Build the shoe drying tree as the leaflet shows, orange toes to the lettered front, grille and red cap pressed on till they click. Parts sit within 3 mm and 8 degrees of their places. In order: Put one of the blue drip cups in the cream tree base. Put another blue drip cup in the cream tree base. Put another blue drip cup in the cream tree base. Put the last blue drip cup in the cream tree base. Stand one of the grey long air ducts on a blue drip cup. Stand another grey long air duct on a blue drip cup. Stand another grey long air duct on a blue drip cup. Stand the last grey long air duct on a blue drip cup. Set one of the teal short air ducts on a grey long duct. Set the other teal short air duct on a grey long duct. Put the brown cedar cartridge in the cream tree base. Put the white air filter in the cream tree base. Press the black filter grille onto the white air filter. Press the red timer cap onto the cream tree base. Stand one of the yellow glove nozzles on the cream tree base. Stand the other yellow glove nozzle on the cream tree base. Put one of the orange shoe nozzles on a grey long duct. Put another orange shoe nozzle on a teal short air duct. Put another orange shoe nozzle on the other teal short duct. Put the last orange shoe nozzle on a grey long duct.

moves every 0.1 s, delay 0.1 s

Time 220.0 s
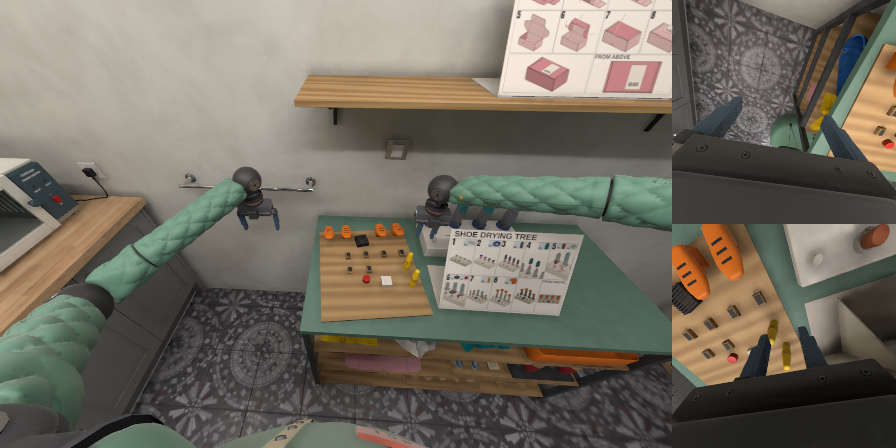C545 R582669394500600500599500489048e668565313 L432665404500600500600500501110e357632303

R458518470500493500500
R460521470500493500500
R464526472500494500500
R466531473500495501500e480519518
R471535475
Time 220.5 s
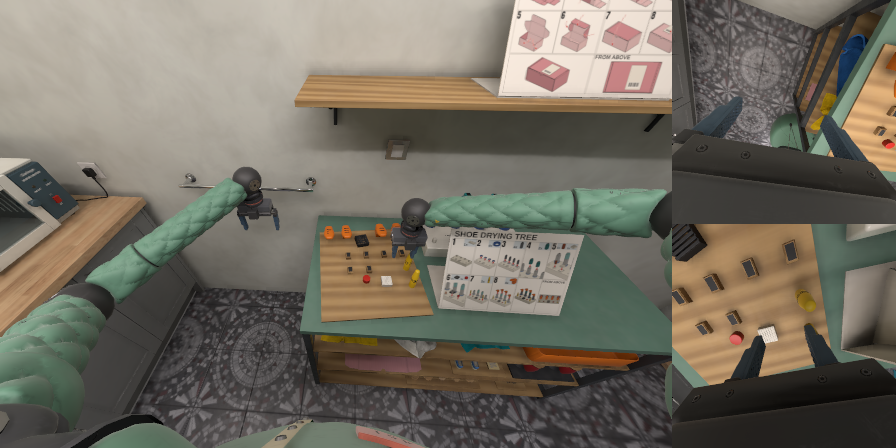C545 R561682379500600500600500500056e661573321 L432666404500600500600500501110e357632303

R476536478
R483534483
R489528489500500500500
R495519494
R498512496
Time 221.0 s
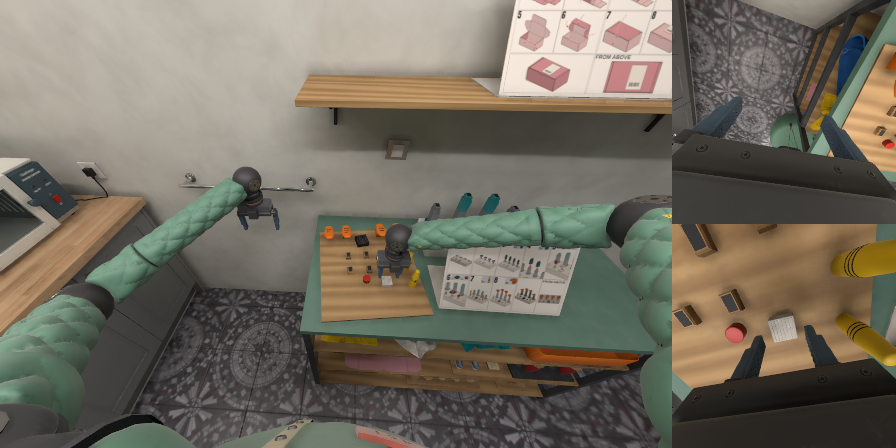C545 R553698371500600500600500501056e654583324 L432665404500600500600500501110e357632303

R500505498
hold
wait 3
R501499499
R502499499
hold
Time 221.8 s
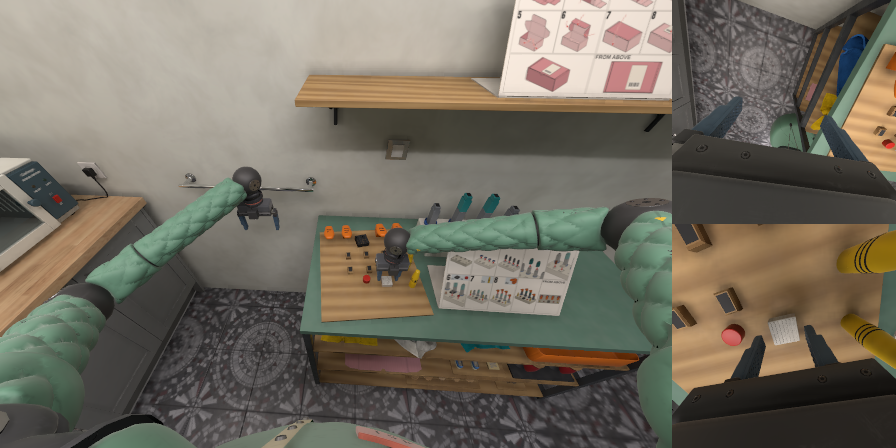C545 R553700371500600500600500501056e654584324 L432665404500600500600500501110e357632303

hold
hold
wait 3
R500504500
R500509500
R501510500
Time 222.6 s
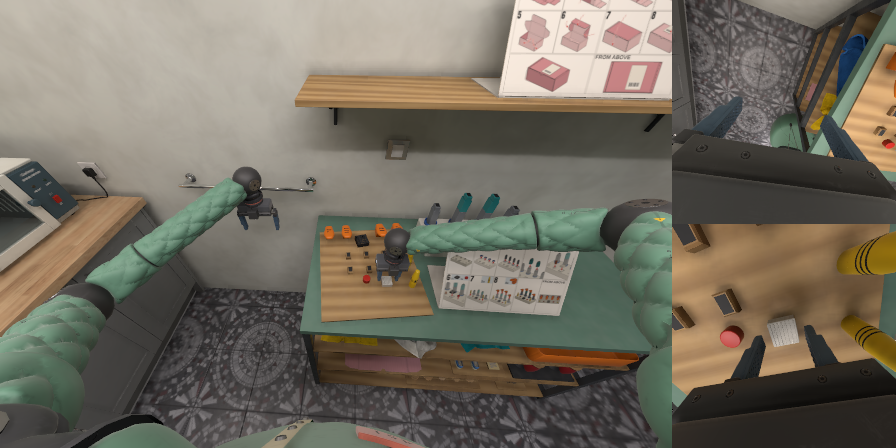C545 R553702371500600500600500501056e653585325 L432665404500600500600500501110e357632303

R501507499
R501503499
hold
hold
R500499499500500500480
R500499499
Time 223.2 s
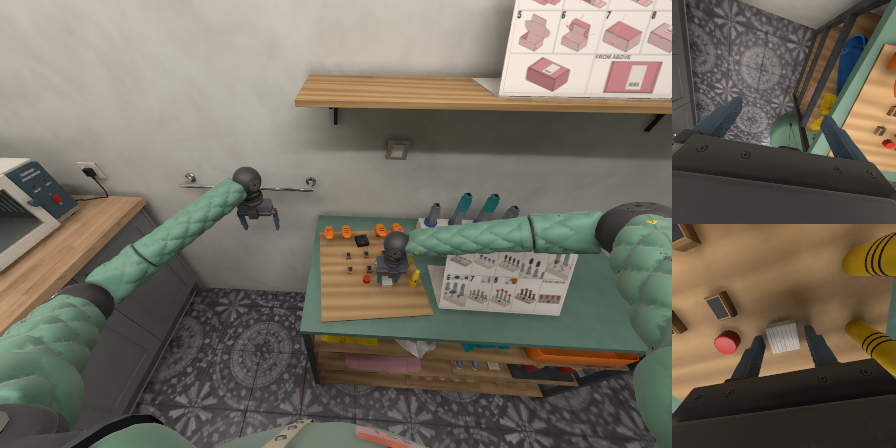C545 R553704372500600500600500501056e653586325 L432665404500600500600500501110e357632303

hold
hold
hold
R501498499500500500495
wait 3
R500490499
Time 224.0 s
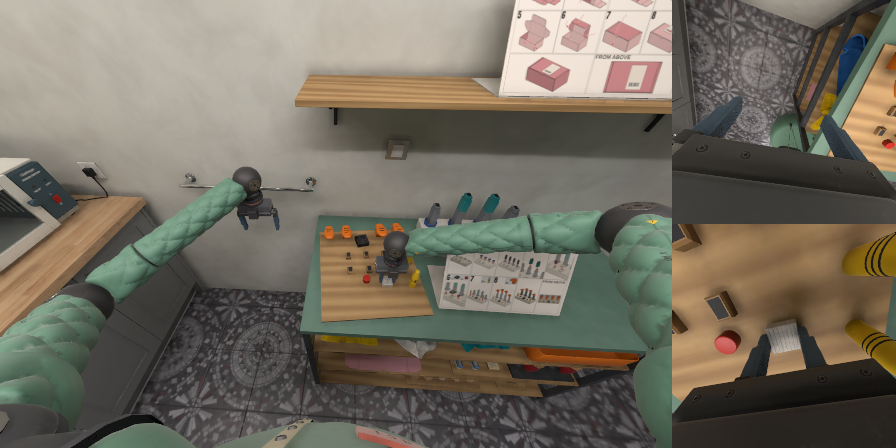C545 R553704372500600500600500501039e653586325 L432665404500600500600500501110e357632303

R501480499
R504465502e506480500
R508455505500501500500
R514450510
R521455515
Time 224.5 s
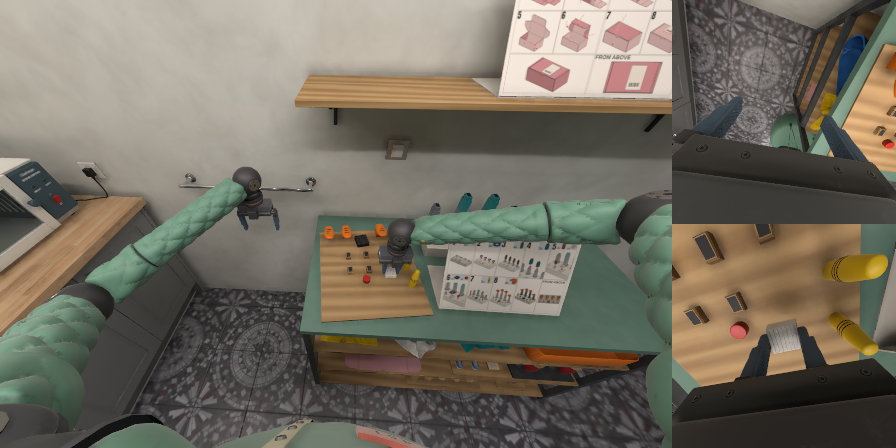C545 R557686374500600500600500500039e658576322 L432666404500600500600500501110e357632303

R528461522500501500500
R534469527
R539477529e508487493
R541483530500501500500e507489494
R542485529
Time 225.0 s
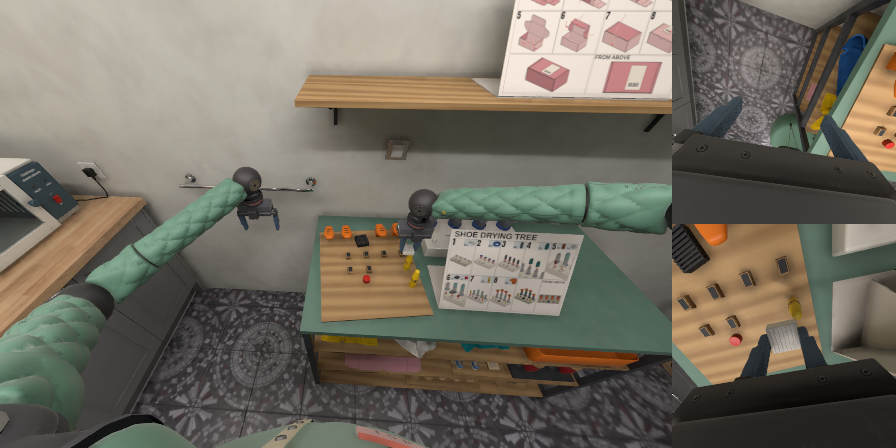C545 R574671389500600500600500499039e666566316 L432665404500600500600500501110e357632303

R544486529
R544488528
R547490527500501499500
R547493524
R548496522500501500500e502500497
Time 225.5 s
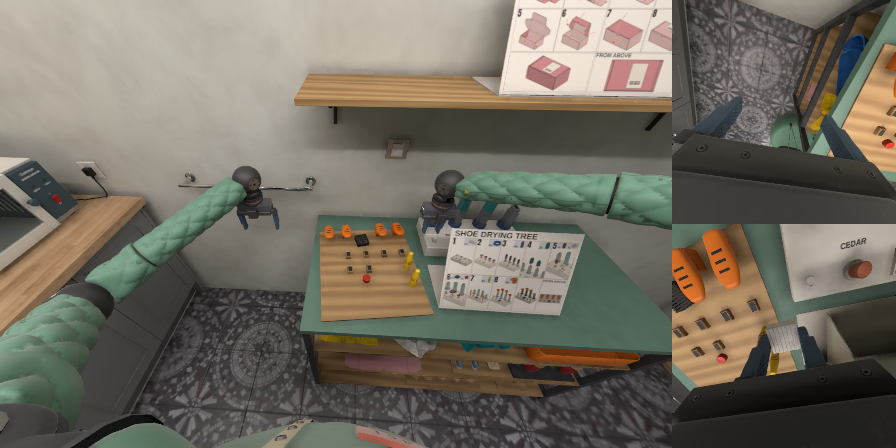C545 R598665404500600499600500498039e670563310 L432665404500600500600500501110e357631303

R550500518e502502497
R551503515501501500500e502504497
R551508510
R551511507500501499500
R550516504
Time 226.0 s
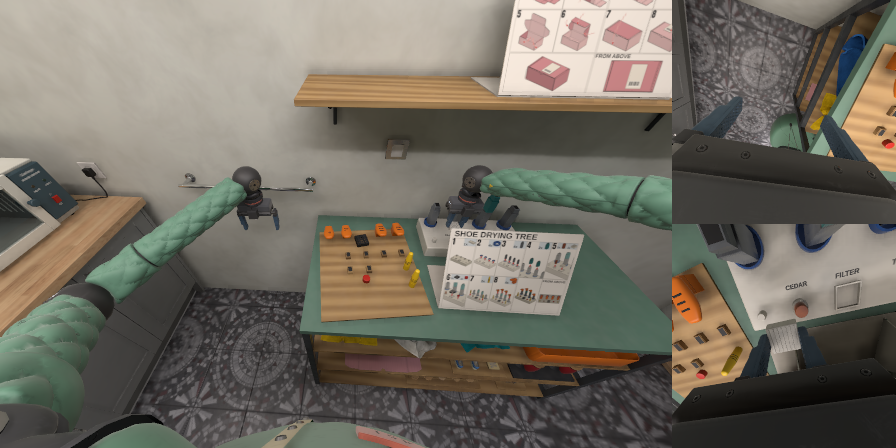C545 R625669412500600499600500496039e674565305 L432665404500600500600500501110e357631303

R548519502
R545522499
R541523497e497512502
R533523496
R522519497
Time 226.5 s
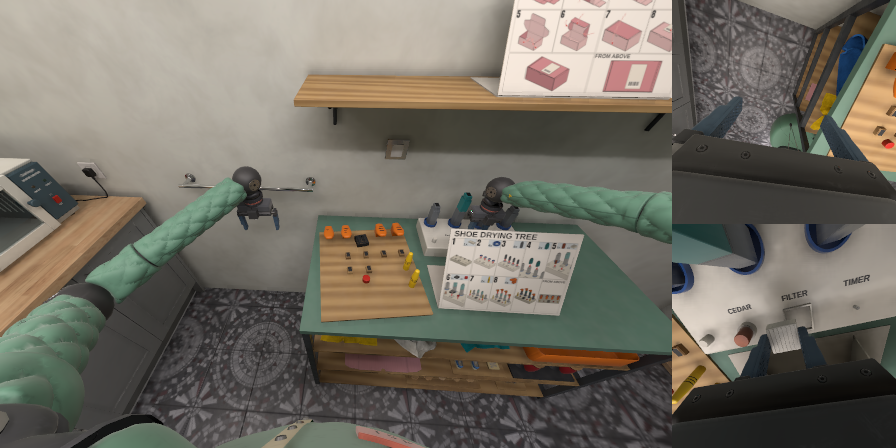C545 R648682413500600499600500496039e676571301 L431665404500600500600500501110e357632303

R513515497
R505509498
R500503499
R499500498
hold
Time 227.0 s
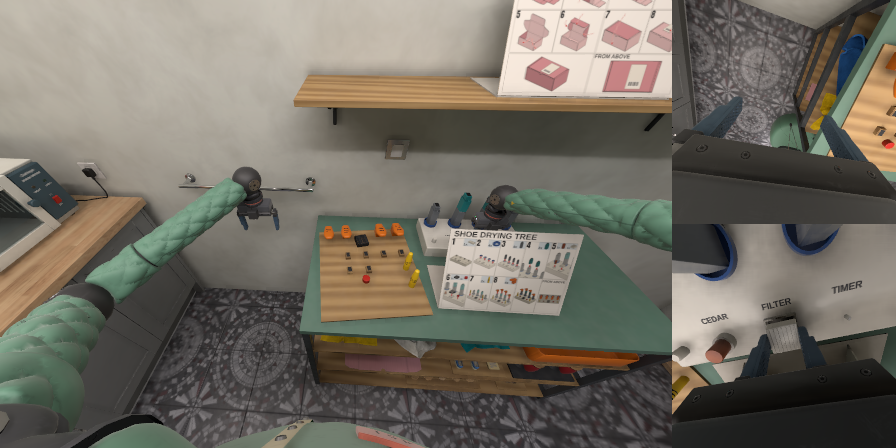C545 R652688412500600499600500496039e676573301 L431665404500600500600500501110e357632303

hold
R499498499
hold
R498498499
R497497499
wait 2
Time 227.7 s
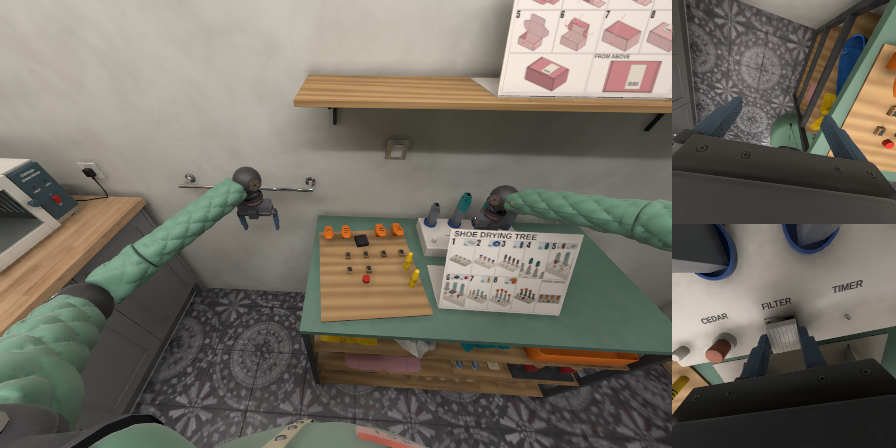C545 R652687412500600499600500496039e676573301 L431665404500600500600500501110e357632303

hold
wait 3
R499501499
R499504498
R499504498
R499502499
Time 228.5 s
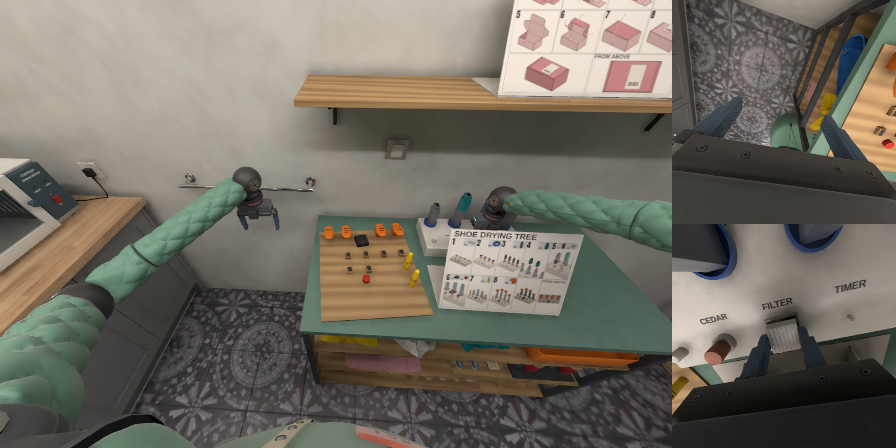C545 R652689412500600499600500496039e676574302 L431665404500600500600500501110e357632303

hold
R499499499
hold
hold
hold
R499500499
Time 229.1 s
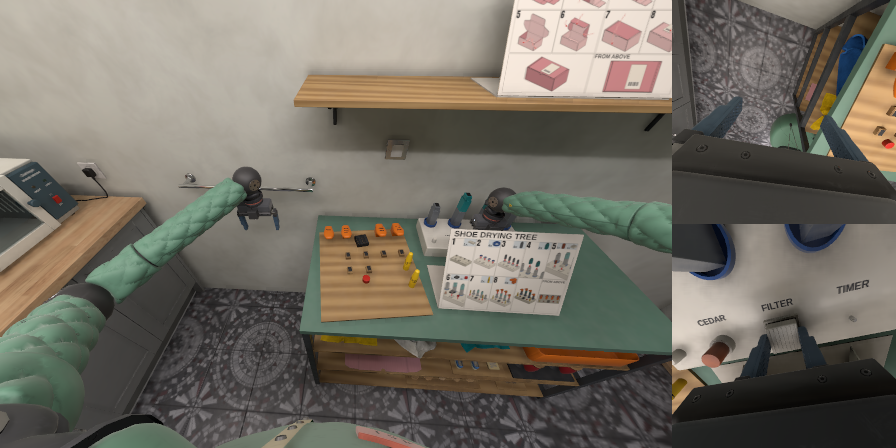C545 R652690412500600499600500496039e675575302 L431665404500600500600500501110e357632303

R499502499
R499503499
hold
hold
R499498499500500500517
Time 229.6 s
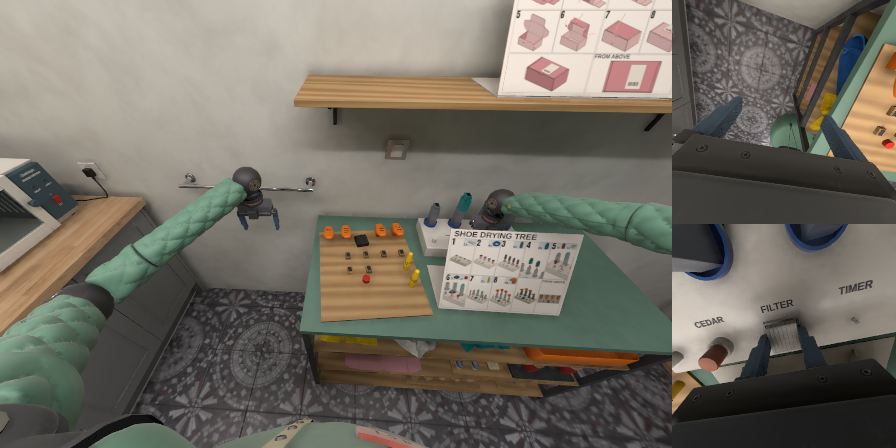C545 R652692412500600499600500496039e675575302 L431665404500600500600500501110e357632303

hold
hold
hold
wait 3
R498493499
R496485499
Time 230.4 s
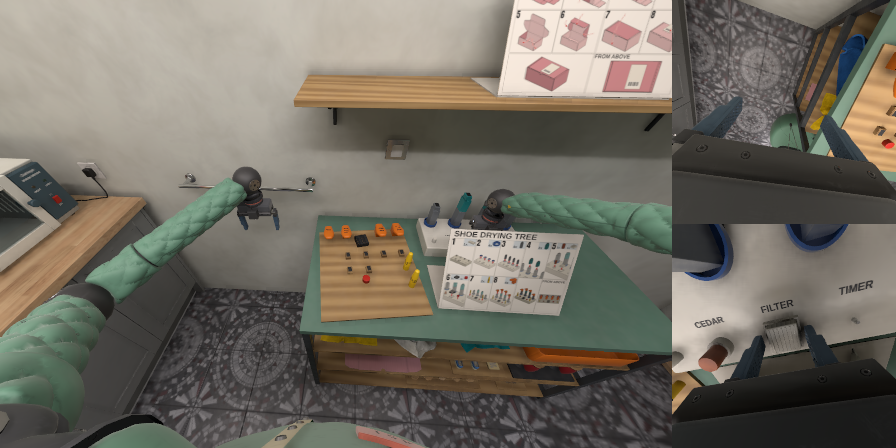C545 R651692412500600499600500496056e675575302 L431665404500600500600500501110e357632303

R488474500501503500500
R476466501501508500500
R463466502500512500500e492487513
R455472503499514500500
R450478504499515500500
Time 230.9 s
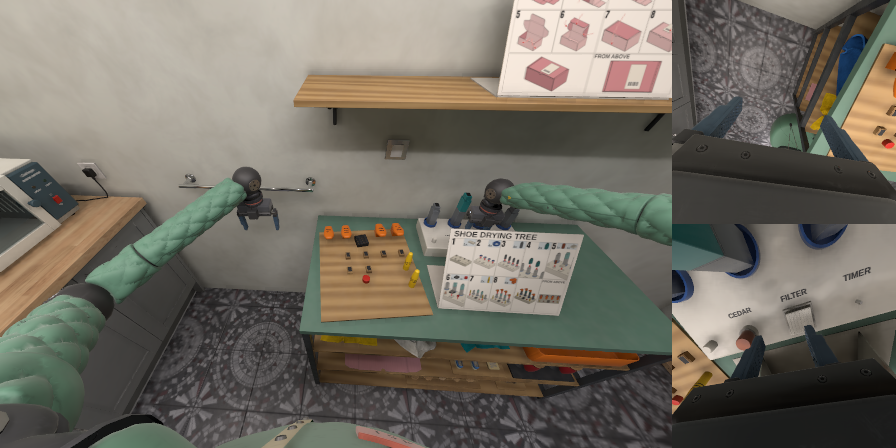C545 R640678413500600500598500483056e675568304 L431666404500600500600500501110e356632303

R449484504500516500500
R449488504500516500500
R448491504500515500500e478501528
R448493504500515500500e476501529
R448496505500515500500e474504529
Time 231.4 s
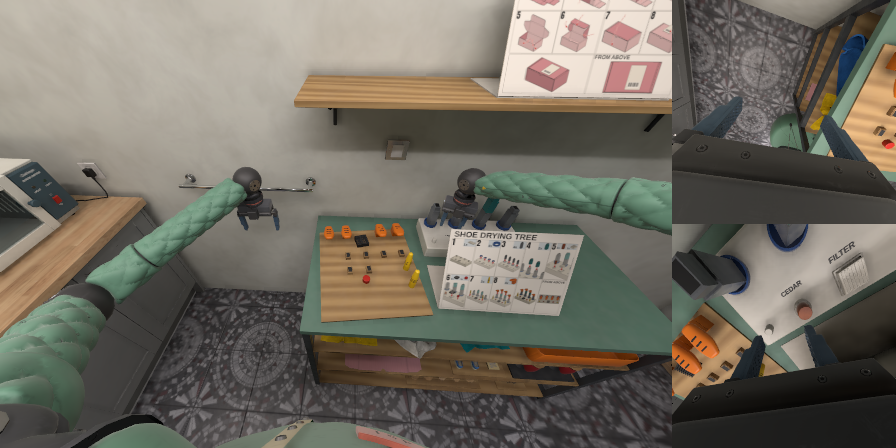C545 R612671416500600500589500455056e668566313 L432665404500600500600500501110e357632303

R448500504500515500500e471507531
R447504504500515500514e470509530
R447507505500515500500e468510530
R448509506501515500500
R450511505501515500500
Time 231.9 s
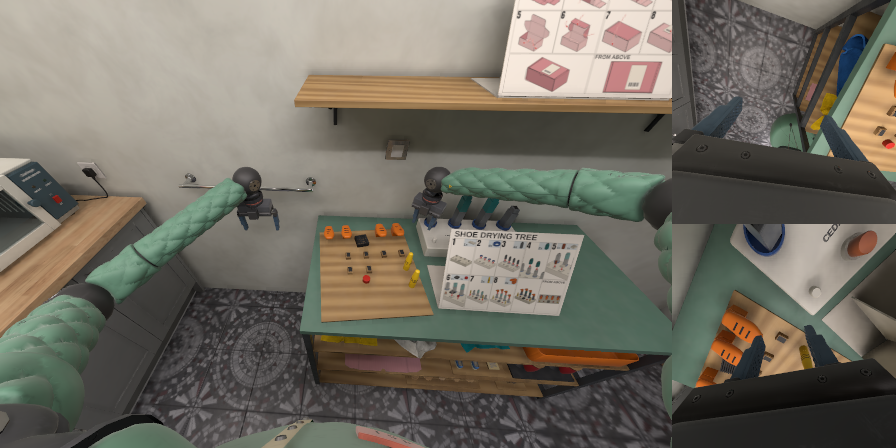C545 R585674418500600500573500432067e655569326 L432666404500600500600500501110e357631303

R451514504500515500500
R450516504500516501500
R451517505500516501500e459518527
R452518505501516500500
R451518504501515500500
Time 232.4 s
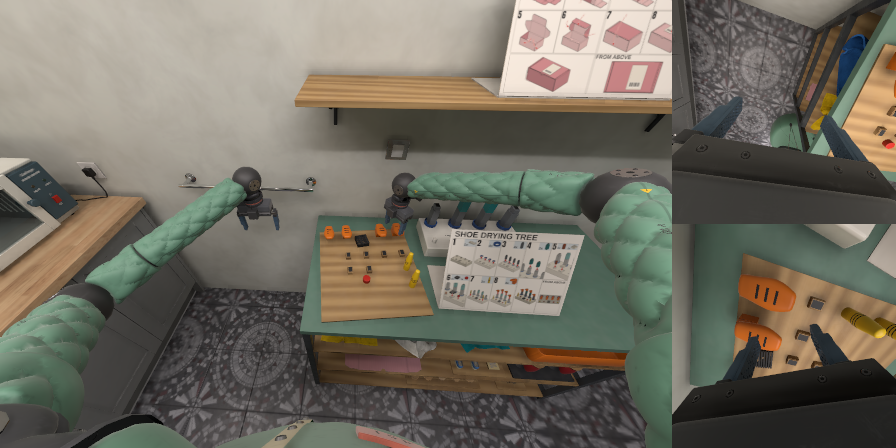C545 R558682421500600500551500414070e637576338 L432665404500600500600500501110e357631303

R454519503500514500500
R455519503500514500500
R464519502501513500500
R474519501501511500500
R484516500501507500500
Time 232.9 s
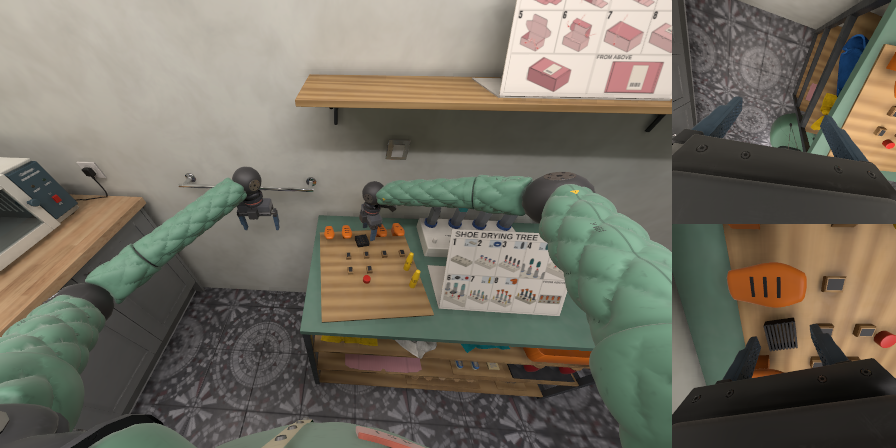C545 R536694423500600500527500404070e621584346 L432666403500600500600500501110e358631303

R492513499
R498506499
R501501499500500501500
hold
hold
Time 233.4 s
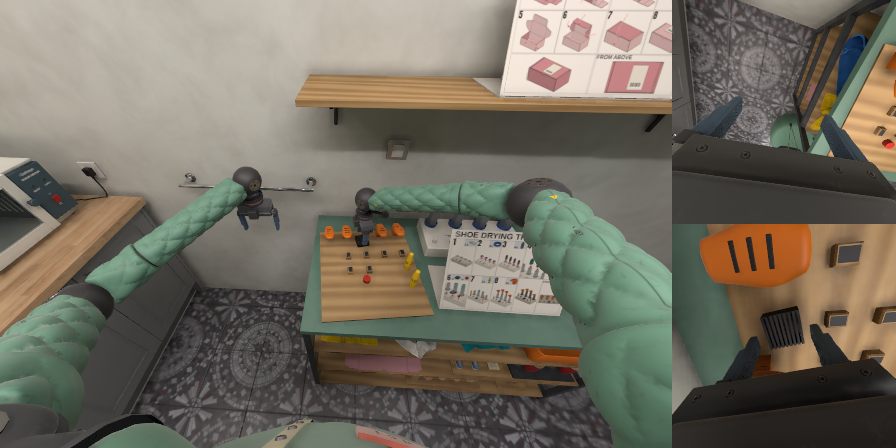C545 R532699423500600500523500403070e618587346 L432665404500600500600500501110e358631303

hold
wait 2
R502499499
R503499499
hold
hold
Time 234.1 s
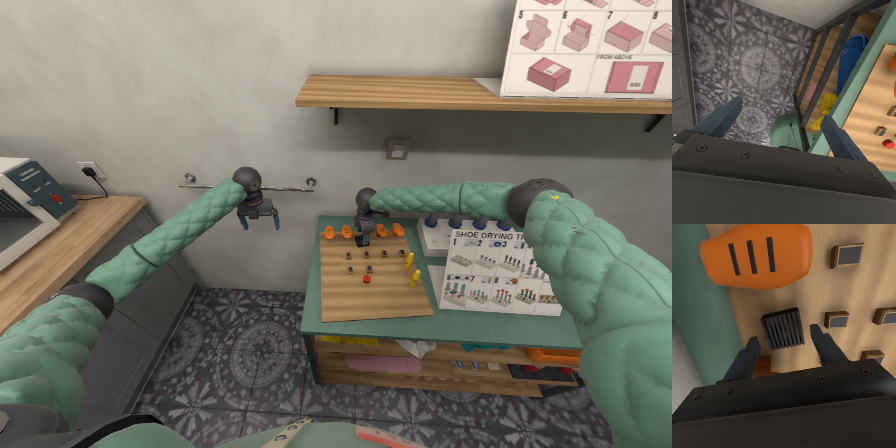C545 R533699423500600500523500403070e618587346 L432666404500600500600500501110e358631303

hold
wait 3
R500507498
R500515498
R500516498
R501511499
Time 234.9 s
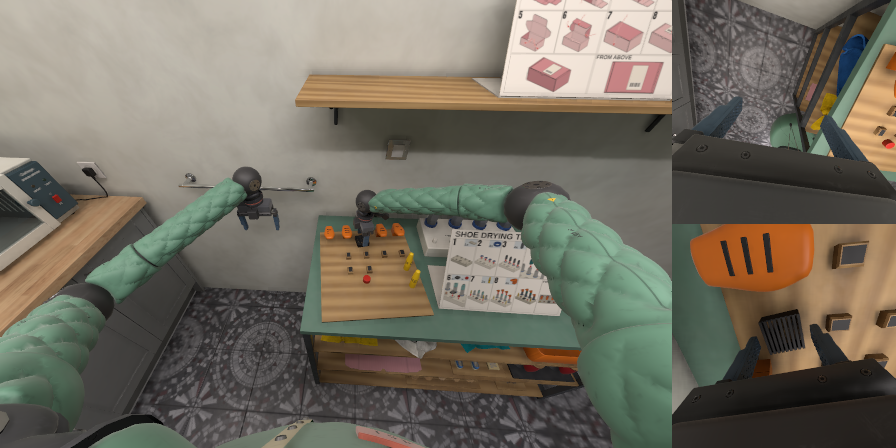C545 R533703423500600500523500403070e617590346 L432665404500600500600500501110e358631303

R502506499
hold
hold
R501498499500499500473
hold
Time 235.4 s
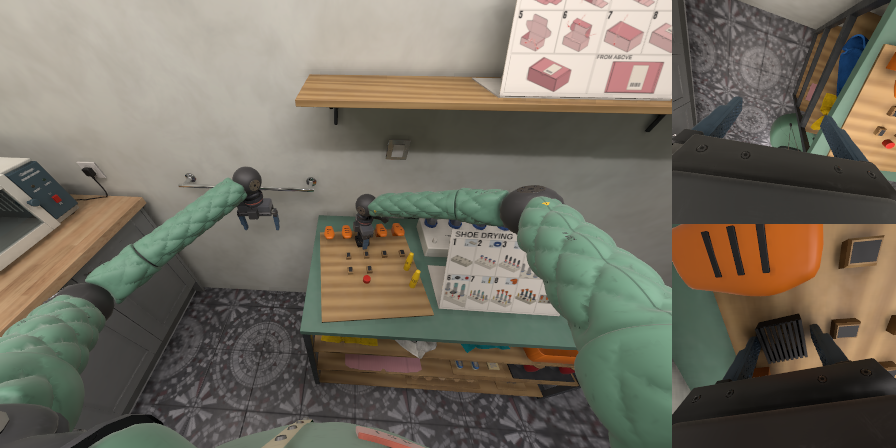C545 R533706423500600500523500403070e616592346 L432665404500600500600500501110e358631303

hold
hold
hold
hold
R501490499e492498504
R502478498
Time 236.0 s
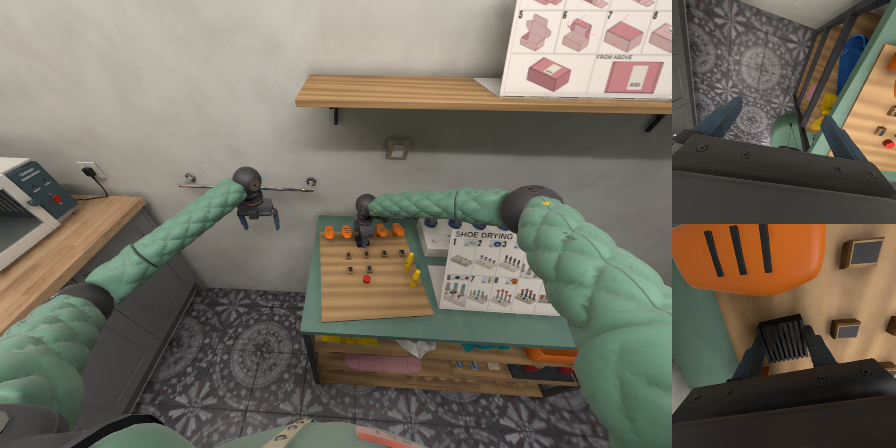C545 R533706423500600500523500403053e616590346 L432666404500600500600500501110e358631303

R505462498
R510453497
R519450496
R530454493
R541466491500495500500
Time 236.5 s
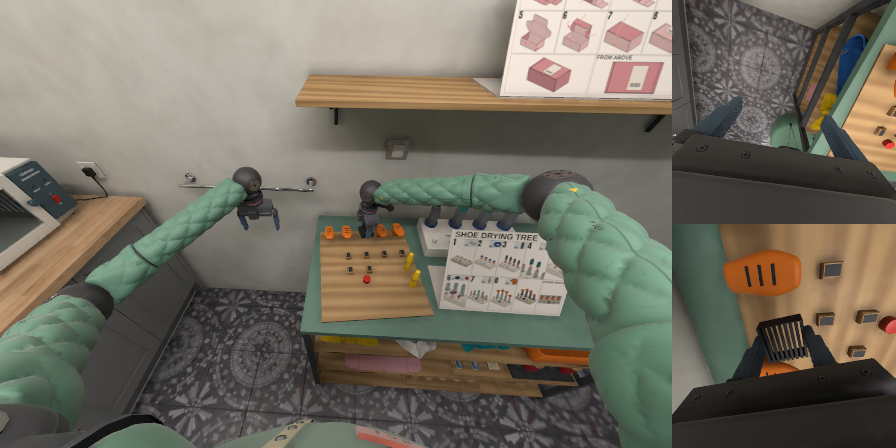C545 R539685422500600501524501403053e629577343 L432666403500600500600500501110e358631303

R549477491500488500500
R553487491499484500500e529491483
R555490491499482500500
R554490492500482500500
R553490493500482500500
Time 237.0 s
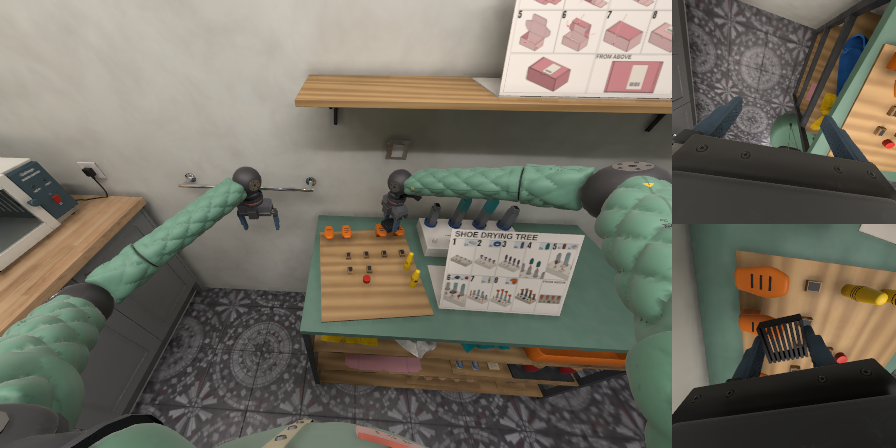C545 R565675418500600500547500412053e648570331 L432665404500600500600500501110e357631303

R553490494500482500500
R555492495500481499500
R555496495500481499500e518498483
R556499495500481500500e517500483
R555501495500482500500e515502484
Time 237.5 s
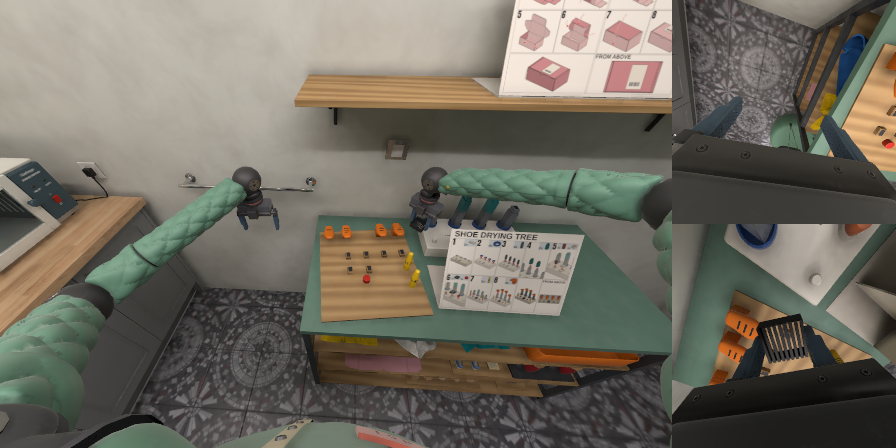C545 R594672416500600500574500433053e663567318 L432666404500600500600500501110e357631303

R554503494500482500500e514504484
R556504494500481499500e512505486
R554505494500482499500e510506487
R553506495500482500500e508507489
R554507495500481500500e507508490
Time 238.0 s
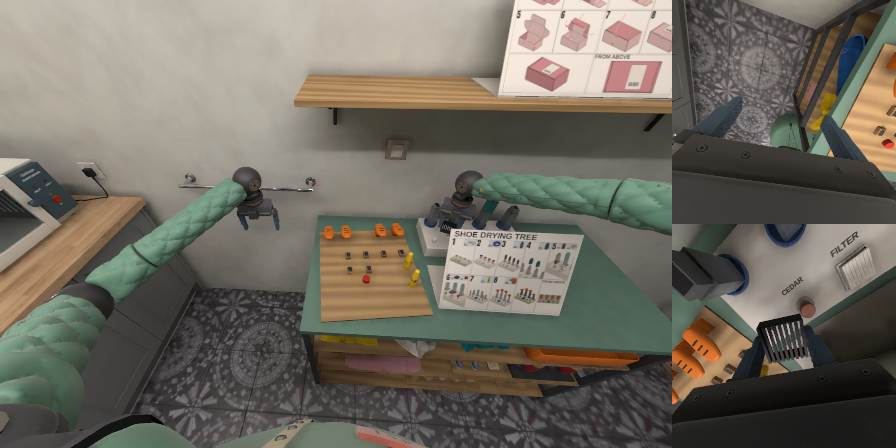C545 R622675414500600500592500461053e673568307 L432666404500600500600500501110e357632303

R553509494500481499500e505508492
R549510495500483499500
R542511495500485500500
R531511496500488500500
R519509498500493499500
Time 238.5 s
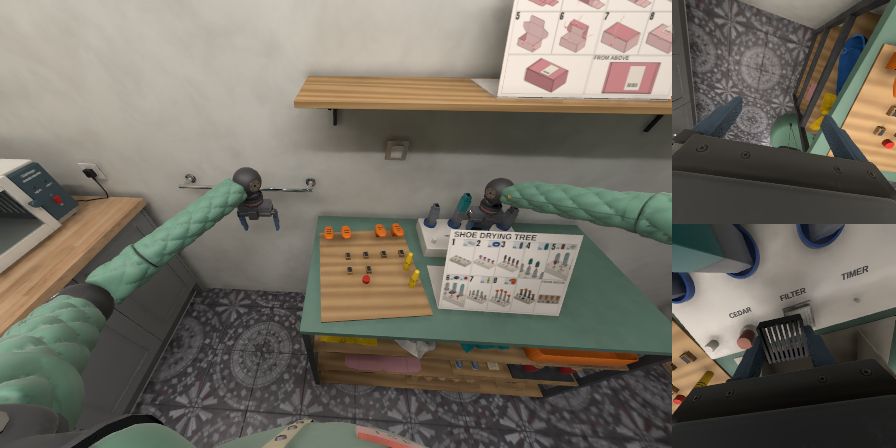C545 R648682413500600500600500492053e677571300 L431666404500600500600500501110e357632303

R508507498
R502503499
R500499499501500500500
hold
hold
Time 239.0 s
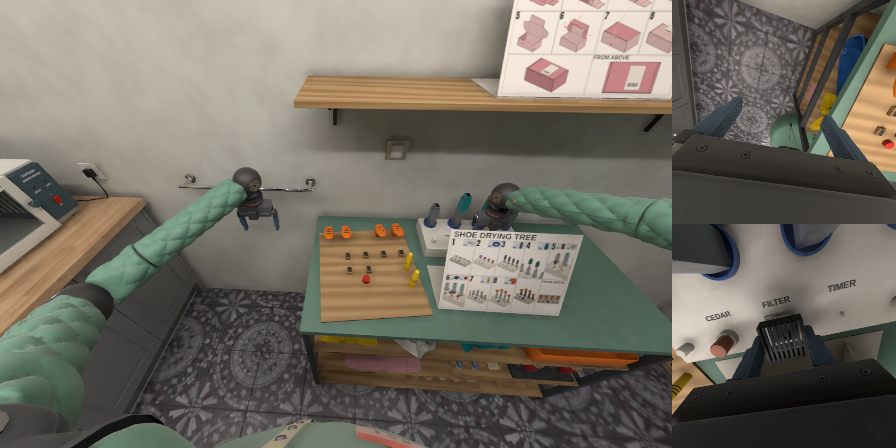C545 R652685412500600500600500496053e677572300 L431666404500600500600500501110e357632303

hold
hold
R498498499
R497497499
hold
hold
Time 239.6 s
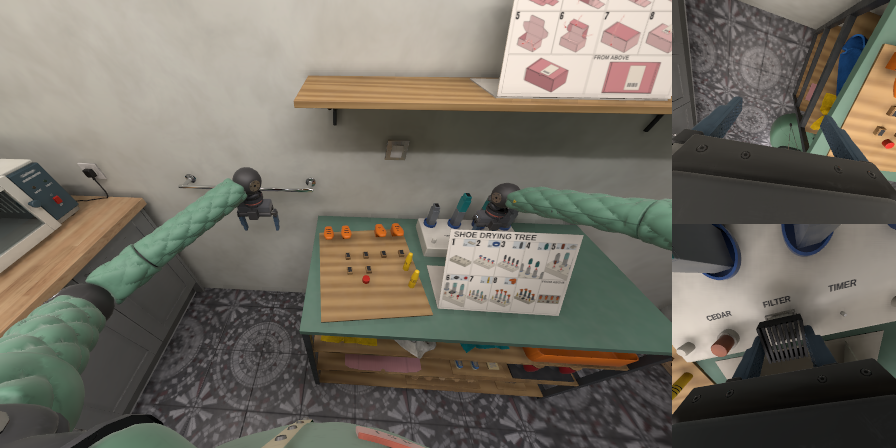C545 R652685412500600500600500496053e677572300 L431666404500600500600500501110e357632303

R499498499
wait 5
R499501499
R499505499
R499509499
R499510499
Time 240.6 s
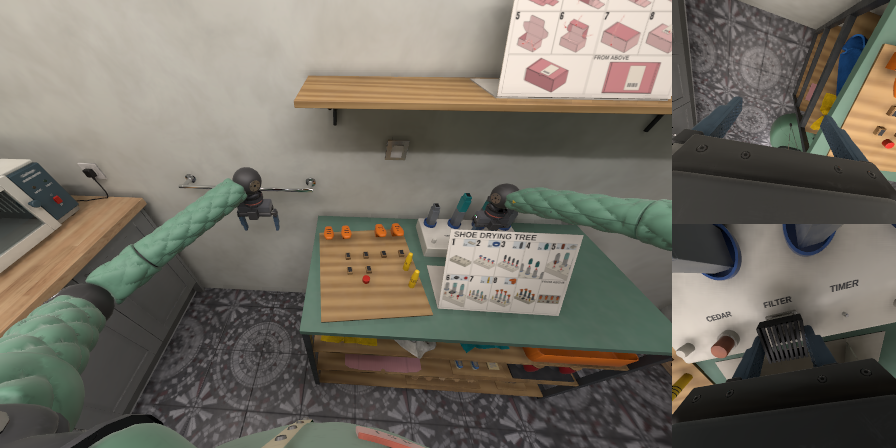C545 R652687413500600500600500495053e676574301 L431666404500600500600500501110e357632303

R498508499
R498506499500499500500
R499504499
R500502499500500500500
hold
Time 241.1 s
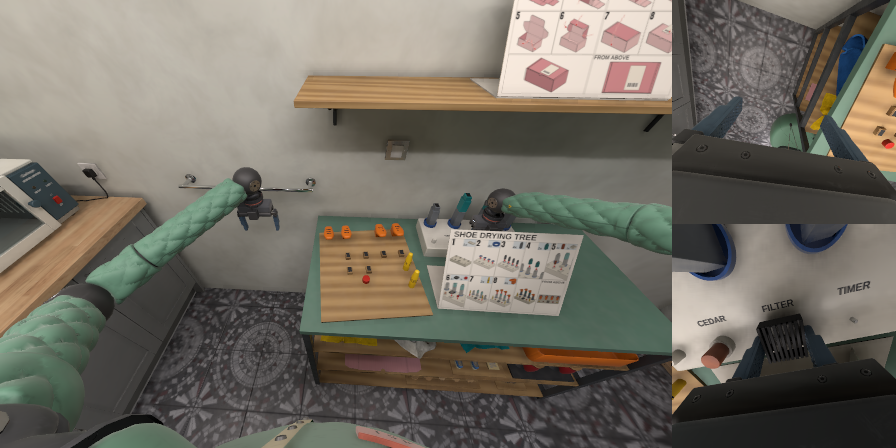C545 R652692412500600500600500496053e675576302 L431666404500600500600500501110e357632303

hold
hold
R499499499
R499502499
R499503499
R499502499
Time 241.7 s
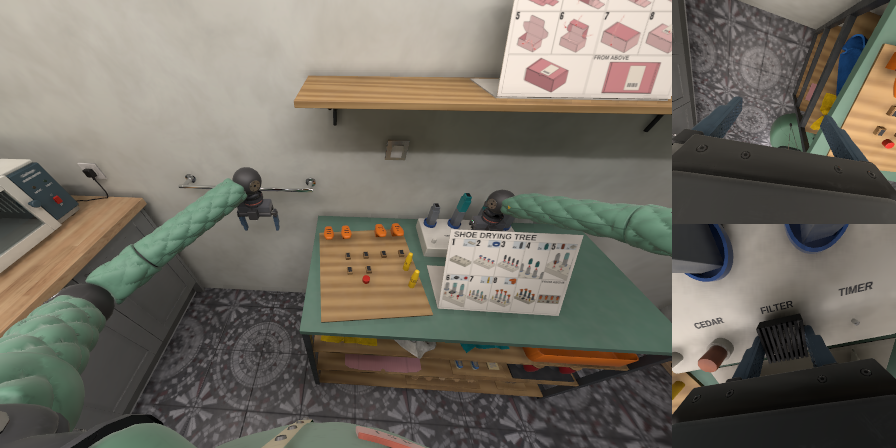C545 R652693413500600500600500496053e675577302 L431666404500600500600500501110e357632303

hold
hold
R499504498
R499508498
hold
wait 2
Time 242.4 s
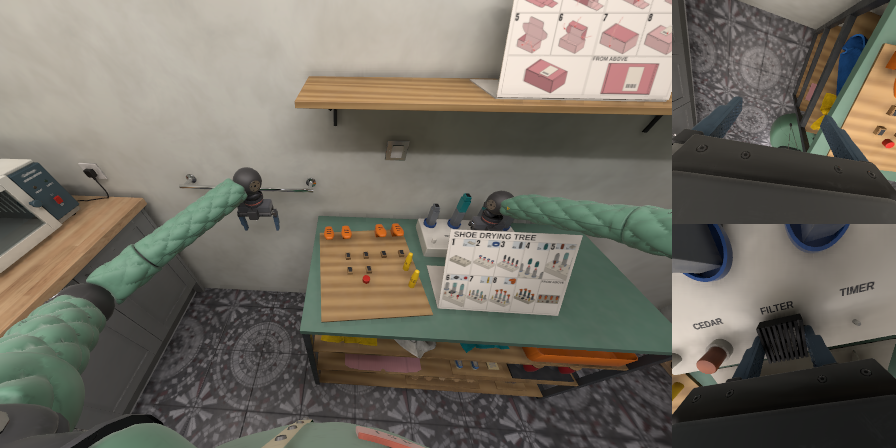C545 R652693414500600500600500496053e675577304 L432666405500600500600500501110e358632304

hold
R499510498
R499511498
R499511499
hold
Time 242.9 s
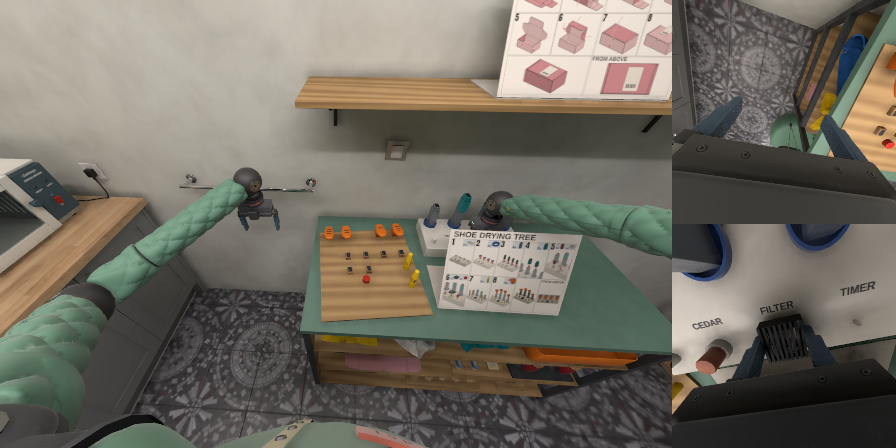C545 R652694414500600500600500496053e675578304 L432666405500600500600500501110e358632305

hold
R499503499
R499497499e496498506
R499496499
hold
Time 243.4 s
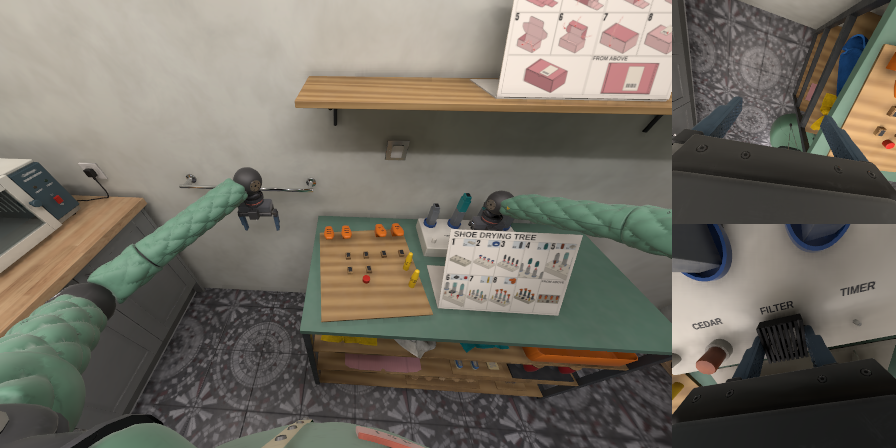C545 R652693413500600500600500496053e675576303 L432666405500600499600500501110e357632304

hold
hold
hold
hold
R499497499500500500517
R499498499
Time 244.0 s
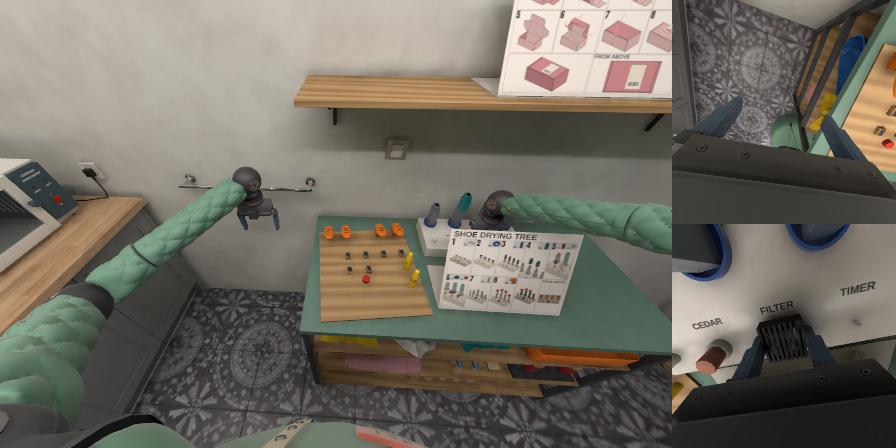C545 R651693412500600500600500496053e675576303 L431665404500600500600500501110e356632303

hold
R499497499
R498490499
R495480499
R487468499
